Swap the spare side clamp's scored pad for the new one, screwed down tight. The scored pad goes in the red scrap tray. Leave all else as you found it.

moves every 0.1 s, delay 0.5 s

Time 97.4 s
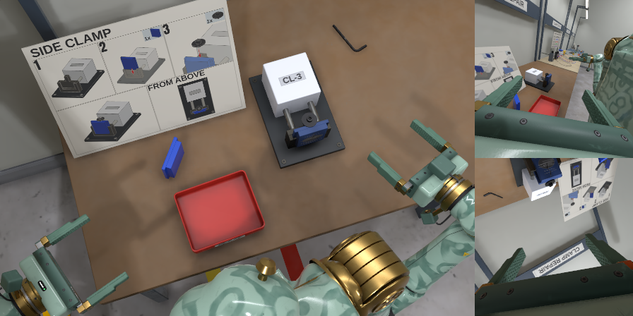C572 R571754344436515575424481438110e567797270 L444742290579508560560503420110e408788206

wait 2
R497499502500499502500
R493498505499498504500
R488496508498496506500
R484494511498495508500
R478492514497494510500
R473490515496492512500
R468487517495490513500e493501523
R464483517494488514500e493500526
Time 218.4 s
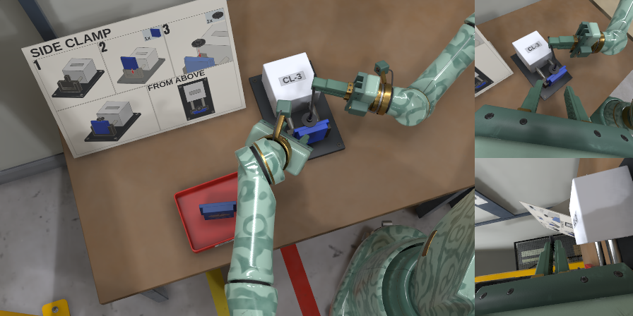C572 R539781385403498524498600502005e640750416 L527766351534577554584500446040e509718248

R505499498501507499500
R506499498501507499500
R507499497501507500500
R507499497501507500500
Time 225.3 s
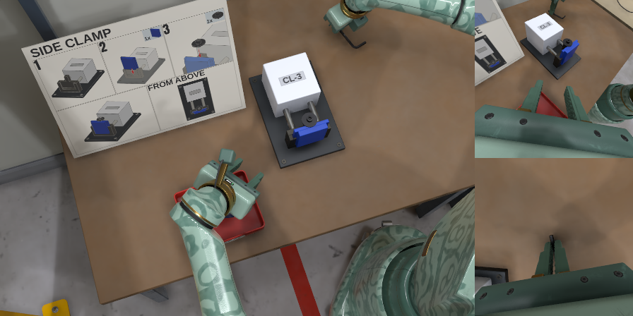C572 R560815439489598515582500557005e635762409 L506775334542571557580500441040e509728236

R500499500
hold
hold
R501499499
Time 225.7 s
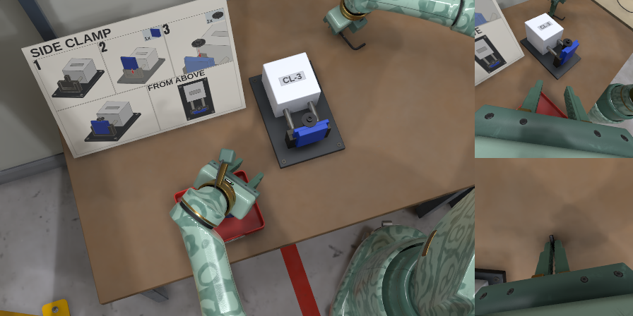C572 R560817439489598515582500557005e635763409 L506775334542571557580500441040e509728236

hold
hold
R500500500500500500518
hold
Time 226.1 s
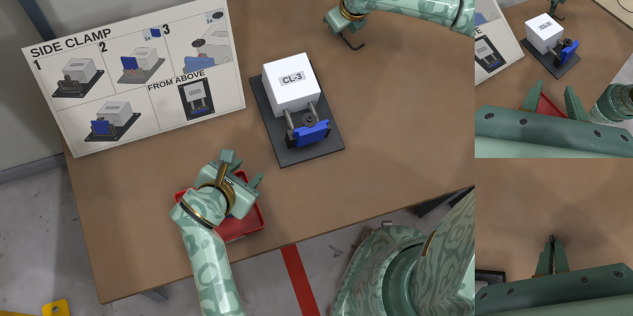C572 R560817439489598515582500557005e635763409 L506775334542571557580500441040e509728236

hold
hold
R501498500
R501494500
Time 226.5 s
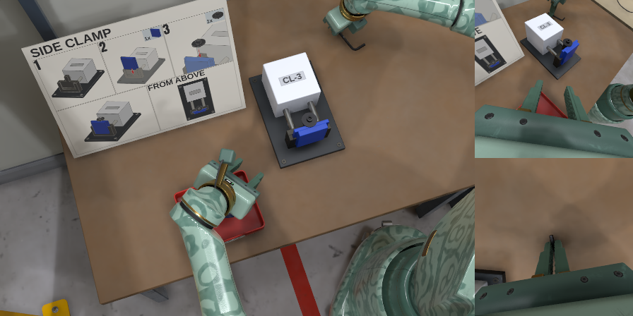C572 R560817439489598515582500557005e635763409 L506775334542571557580500441040e509728236

R501486499501500501500
R501475499504500504500
R501464498509500508526
R503454498515500513500
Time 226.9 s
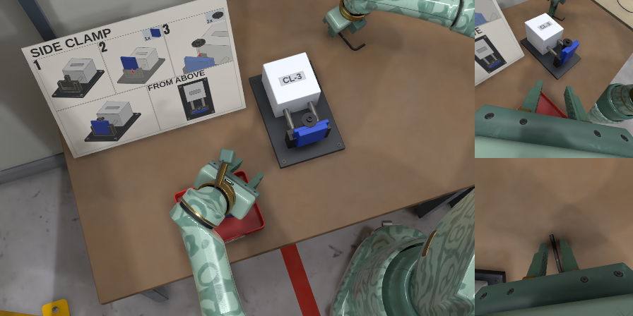C572 R560817439489598515582500557023e635763409 L506775334542571557580500441040e509728236

R504449496520500517500
R504448496522500520500
R503452495521499519500
R503464496516499514500
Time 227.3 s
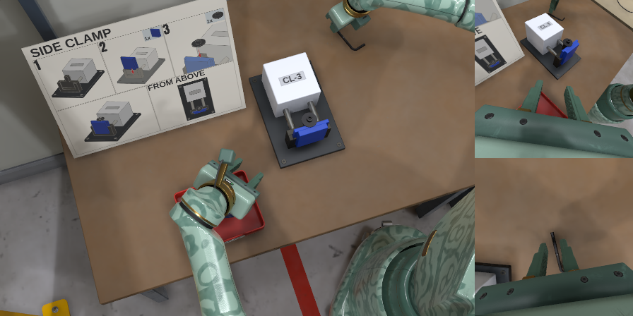C572 R560807438483596522582502557035e640760411 L506775334542571557580500441040e509728236

R502477497510500509500
R500490499
R500497500
hold
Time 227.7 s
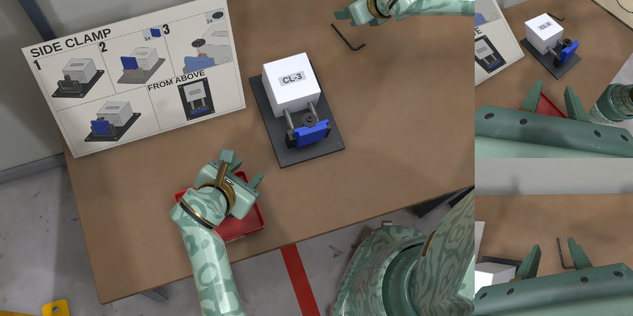C572 R562786437460578548581506558049e655753414 L506775334542571557580500441040e509728236

hold
hold
hold
hold
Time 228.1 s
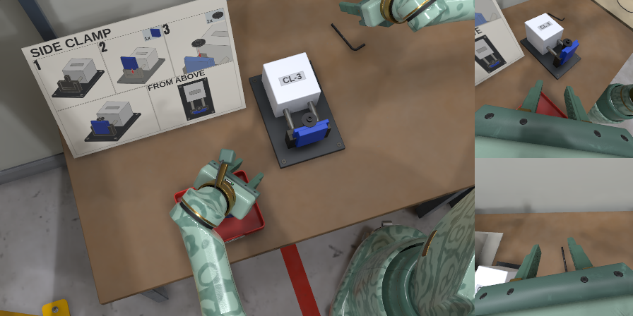C572 R562780436454570554581508559049e659752414 L506775334542571557580500441040e509728236

hold
hold
hold
hold
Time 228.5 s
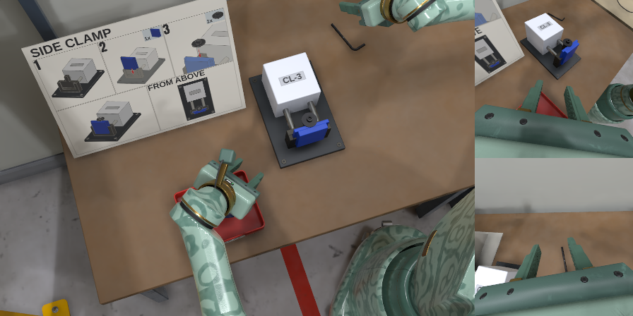C572 R562780436454570554581507559049e659751414 L506775334542571557580500441040e509728236

hold
hold
hold
hold
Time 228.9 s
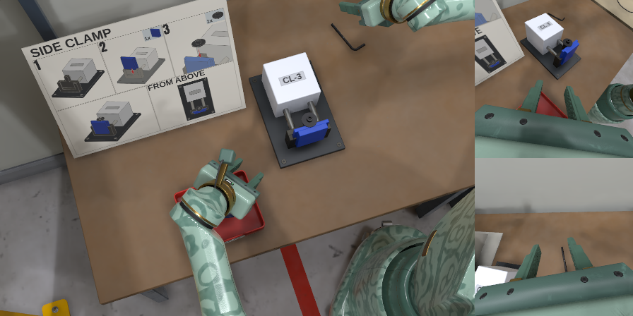C572 R562780436454570554581507559049e659751414 L506775334542571557580500441040e509728236

done
